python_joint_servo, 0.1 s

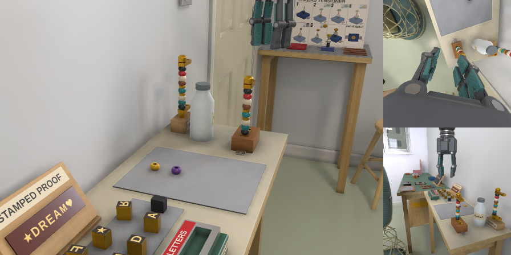R joints 156 58 51 114 -54 -96 164, 561 -319 272, 0 1 -100, 89 -45 0, 42. Torso joints 460. Camera 327 518 399, 41 -83 -36, -89 -45 2
arm.servo_j([2.721, 1.007, 0.885, 1.995, -0.938, -1.674, 2.860])
arm.gripper.move(0.042)
torso.move(0.460)

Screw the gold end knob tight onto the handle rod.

finish()
